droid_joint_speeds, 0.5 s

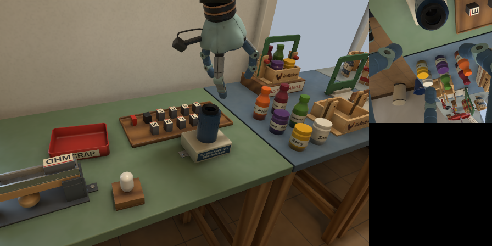R joints -41 27 96 -28 58 83, 425 268 216, 17 -28 -95, 88 -39 27, 80, tips 0 -48 147, 42 24 147, -41 24 147. Torso joints 282. Base. Camera -115 437 453, 83 -12 -55, -10 -99 6

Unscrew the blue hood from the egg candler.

[0.14, 0.08, -0.12, 0.40, -0.10, 1.44, 0.44, 0.000, 0.000, 0.000, 0.000, 0.000, 0.000, 0.000, 0.000, 0.000, 0.000, 0.000, 0.000, 0.000]
